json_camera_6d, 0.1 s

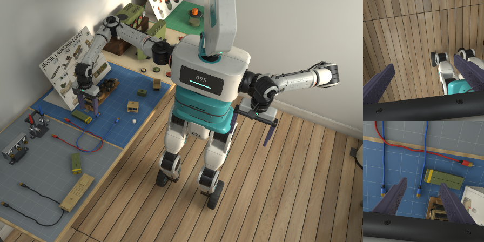R -480 -62 1774, -9 67 74, -91 -36 21, 71. L 264 60 1345, -9 67 74, -91 -35 21, 128. Base. Camera 2191, 9 -67 -74
{"right": {"position": [-0.480, -0.062, 1.774], "rotation": [-0.406, 0.649, -0.643, -0.910, -0.356, 0.214], "gripper": 0.071}, "left": {"position": [0.264, 0.060, 1.345], "rotation": [-0.402, 0.652, -0.643, -0.912, -0.351, 0.214], "gripper": 0.128}, "base": [0.000, 0.000, 0.000]}

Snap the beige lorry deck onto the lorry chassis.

{"right": {"position": [-0.471, -0.021, 1.744], "rotation": [-0.405, 0.646, -0.647, -0.910, -0.355, 0.215], "gripper": 0.071}, "left": {"position": [0.264, 0.060, 1.345], "rotation": [-0.402, 0.652, -0.642, -0.911, -0.352, 0.213], "gripper": 0.128}, "base": [0.000, 0.000, 0.000]}
